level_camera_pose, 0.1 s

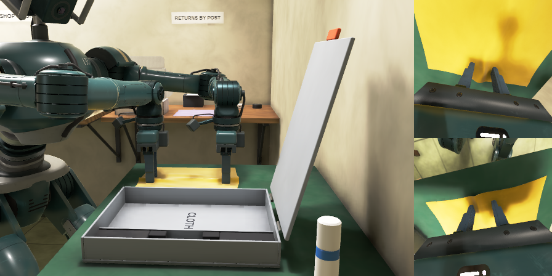R -142 300 1026, 1 100 0, 3 0 100, 38. L 47 300 1016, 0 100 0, 5 0 100, 38. Base. Camera 314, 0 20 98, 100 0 0
R465575507501600500503500600038 L512575504500600500505500600038 B500500500

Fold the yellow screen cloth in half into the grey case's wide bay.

R465576507501600500503500600028 L512576504500600500505500600028
